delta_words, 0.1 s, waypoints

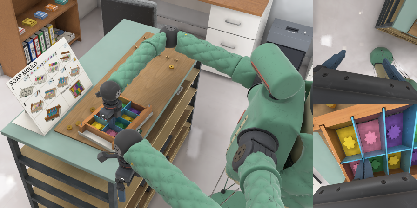R -148 1222 1159, 0 100 0, 52 0 85, 2. L -43 1026 700, 0 100 0, 32 0 95, 110. Base. Camera 1289, 3 68 73, 100 -5 0

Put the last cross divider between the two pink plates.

R right 1 down 6 tipaway 0 close 2 L right 0 tipaway 0 B500500500
